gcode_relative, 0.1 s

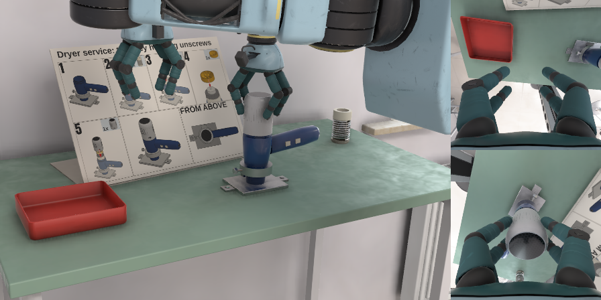R 475 41 166, 0 0 -100, 91 43 0, 42, tips 20 -28 130, 19 31 131, -19 32 131, -19 -31 131. L 474 290 236, 0 0 -100, 0 -100 0, 49, tips 19 33 131, 19 -33 131, -19 -33 131, -19 33 131. Base. Camera -477 777 477, 78 -54 -32, -56 -83 3

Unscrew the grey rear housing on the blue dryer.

T1 G91 G1 X0.4 Y-0.2 Z0.2 A0.0 B0.0 C-11.6 S51.0
T1 M100 (thumb) -0.4 -3.8 0.5
T1 M100 (index) 0.0 3.3 0.1
T1 M100 (middle) 0.0 2.8 0.1
T1 M100 (ring) 0.0 -3.2 0.0
T2 G91 G1 X0.0 Y0.0 Z0.0 A0.0 B0.0 C0.0 S49.6
